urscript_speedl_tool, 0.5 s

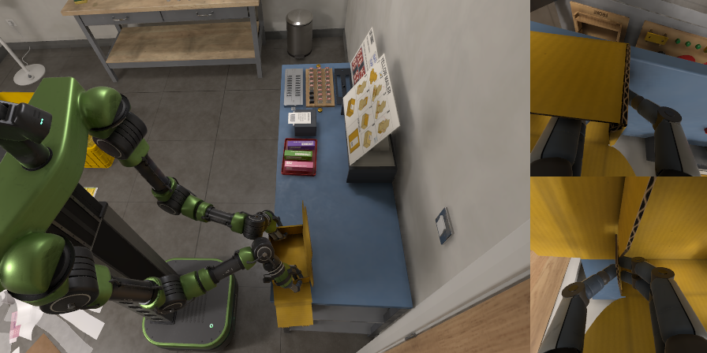R 14 1298 369, 48 88 8, -19 2 98, 0, tips 0 -7 144, 12 7 146, -12 7 146. L -43 1328 582, 46 89 -2, -5 5 100, 3, tips 0 11 142, 12 -9 144, -12 -10 145. Base. Camera 2155, -7 83 55, 100 9 0

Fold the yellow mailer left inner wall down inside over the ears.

speedl(in_tool([0.000, 0.000, 0.000, 0.00, 0.00, 0.00]), a=5) # right
rq_move(216) # right
set_thumb([0.000, -0.038, 0.007]) # right
set_index([0.000, 0.037, 0.006]) # right
set_middle([0.000, 0.037, 0.006]) # right
speedl(in_tool([0.000, 0.000, 0.000, 0.00, 0.00, 0.00]), a=5) # left
rq_move(255) # left
set_thumb([0.000, 0.000, 0.000]) # left
set_index([0.000, 0.000, 0.000]) # left
set_middle([0.000, 0.000, 0.000]) # left
set_base([0.000, 0.000, 0.000])
